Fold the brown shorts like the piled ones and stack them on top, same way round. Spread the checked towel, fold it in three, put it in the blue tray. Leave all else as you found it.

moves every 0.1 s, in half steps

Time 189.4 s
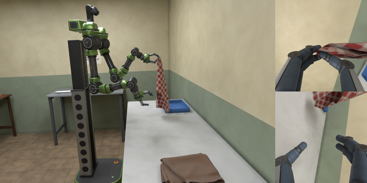C512 R524612666574547549540412526071t500456646i512544646m488544646e410582676 L554528745600500502500600500000t500503640i512493644m488495644e446574770

hold
hold
hold
hold
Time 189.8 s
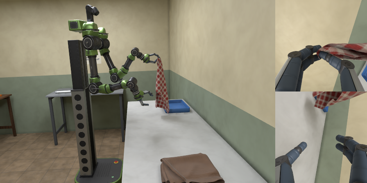C512 R524612666574547549540412526071t500456646i512544646m488544646e410582676 L554528745600500502500600500000t500503640i512493644m488495644e446574770

hold
hold
hold
hold
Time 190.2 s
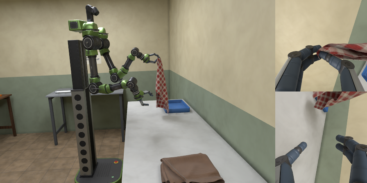C512 R524612666574547549540412526071t500456646i512544646m488544646e410582676 L554528745600500502500600500000t500503640i512493644m488495644e446574770

hold
hold
hold
hold
